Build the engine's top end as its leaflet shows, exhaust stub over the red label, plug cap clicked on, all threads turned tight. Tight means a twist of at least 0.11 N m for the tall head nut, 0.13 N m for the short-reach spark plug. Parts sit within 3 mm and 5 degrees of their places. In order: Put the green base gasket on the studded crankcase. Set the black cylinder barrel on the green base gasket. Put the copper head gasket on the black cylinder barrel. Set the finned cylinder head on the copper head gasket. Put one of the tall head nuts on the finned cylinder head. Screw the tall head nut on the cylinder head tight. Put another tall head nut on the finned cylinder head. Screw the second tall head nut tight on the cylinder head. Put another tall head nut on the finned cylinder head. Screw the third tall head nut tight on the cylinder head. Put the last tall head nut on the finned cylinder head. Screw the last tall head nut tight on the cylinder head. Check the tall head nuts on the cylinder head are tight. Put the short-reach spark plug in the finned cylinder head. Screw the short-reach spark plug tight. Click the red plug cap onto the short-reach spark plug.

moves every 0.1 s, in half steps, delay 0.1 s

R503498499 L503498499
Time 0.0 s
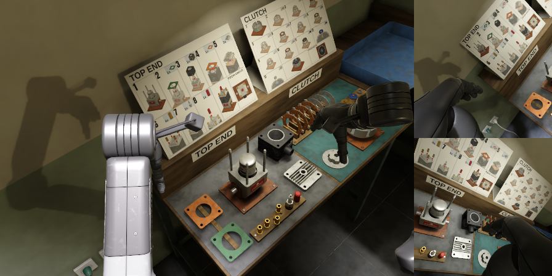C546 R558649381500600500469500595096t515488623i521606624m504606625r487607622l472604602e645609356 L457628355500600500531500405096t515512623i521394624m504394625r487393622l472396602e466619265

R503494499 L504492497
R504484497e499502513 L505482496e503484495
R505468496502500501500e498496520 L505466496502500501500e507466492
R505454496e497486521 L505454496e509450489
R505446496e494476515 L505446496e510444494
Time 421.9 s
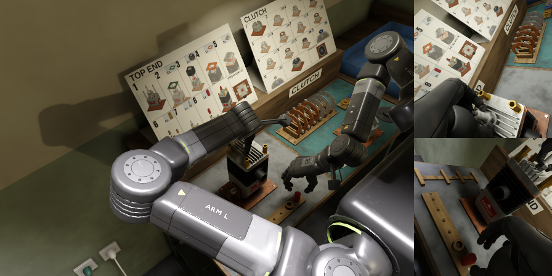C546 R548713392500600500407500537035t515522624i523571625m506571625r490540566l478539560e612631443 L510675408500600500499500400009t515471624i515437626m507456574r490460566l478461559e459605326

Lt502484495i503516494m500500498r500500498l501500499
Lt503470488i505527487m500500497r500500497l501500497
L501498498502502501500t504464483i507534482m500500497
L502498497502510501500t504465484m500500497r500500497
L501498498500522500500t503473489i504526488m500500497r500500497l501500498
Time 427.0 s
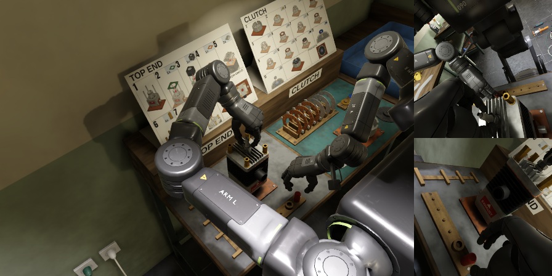C546 R549713392500600500407500537035t515522624i523571625m506571625r490540566l478539560e612631443 L510670408500600500412500548013t519473624i515435625m507455563r490457556l478458551e472624350

L471430449500462500500t497502500m499500506r500502506l500501504
L452462422500440500500m499500506r500501504l500500502
L438494404500422500500t499500500m500501505l500500502e408498349
L433516394500408500500r500500502e414504321
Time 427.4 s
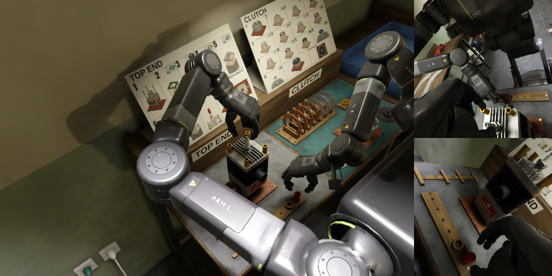C546 R549713393500600500407500537035t515522624i523571625m506571625r490540566l478539560e612631443 L506658401500600500404500529020t516478624i515429625m506456570r490460562l478460556e463618338

L436522394501402498500m500500502r500500502e433504303
L440522395501398498500r500500502l501500502e457508301
L439522396500396497500r500500502e481508300
L439522396498398499500
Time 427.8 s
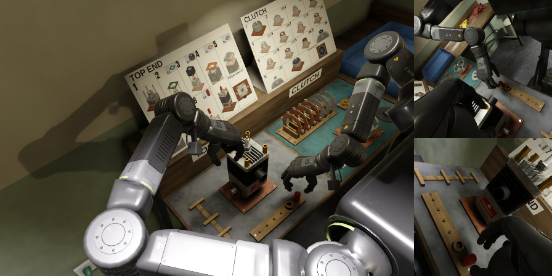C546 R548713392500600500407500537035t515522624i523571625m506571625r490540566l478539560e612631443 L493662381500600501405500468020t515478624i515429625m506456574r490460565l478460558e450619303

L441524398500404500500l500501501
L444526403500416500500
L451530416500432500500
L468534444498454499500
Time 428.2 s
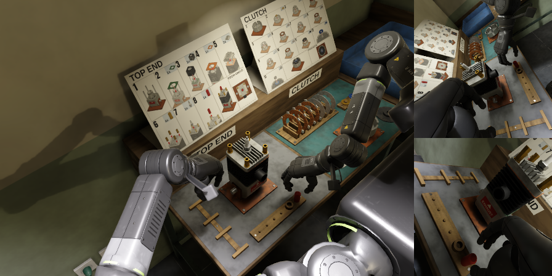C546 R548713392500600500407500537035t515522624i523571625m506571625r490540566l478539560e612631443 L482667362500600501442501418020t515478624i515429625m506456574r490460566l479461560e453622268

L484532475498474499500
L495522496499488502500
L500510503499496502500
hold
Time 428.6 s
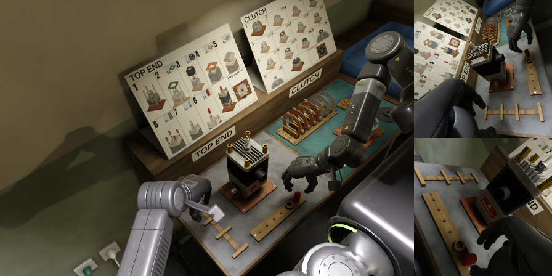C546 R548712392500600500407500537035t515522624i523571625m506571625r490540566l478539560e612631443 L477673354500600501462501407020t515478624i515429625m506456574r490460566l479461560e457625256

hold
hold
R503510500
R503522500e511534499
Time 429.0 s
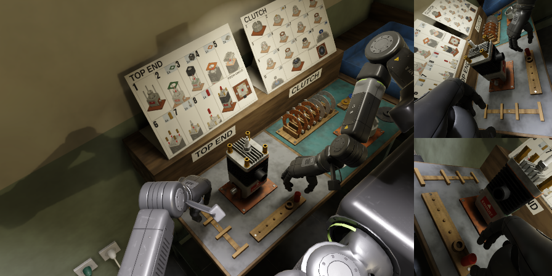C546 R548713392500600500407500537035t515522624i523571625m506571625r490540566l478539560e612631443 L477673355500600500463500407020t515478624i515429625m506456574r490460566l479461560e457625256

R503534500e520552498
R502538501e525562494
R502532501e524550496
R502522501e518534496 L503498500
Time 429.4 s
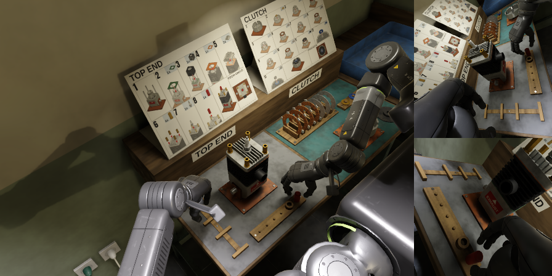C546 R548719392501600500407501537035t515522624i523571625m506571625r490540566l478539560e614639442 L477673355500600500463500407020t515478624i515429625m506456574r490460566l479461560e457625256

hold
hold
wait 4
R503498502
hold
